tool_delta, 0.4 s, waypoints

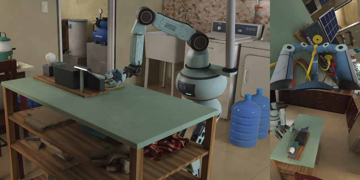R -162 514 1909, -70 14 -71, -67 -49 56, 8, tips 0 -12 132, 10 6 130, -11 6 132. Base. Camera 565, 1 28 96, 100 -3 0

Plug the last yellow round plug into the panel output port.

R498499500500500500492t500511493i489494492m515491489 B500500500
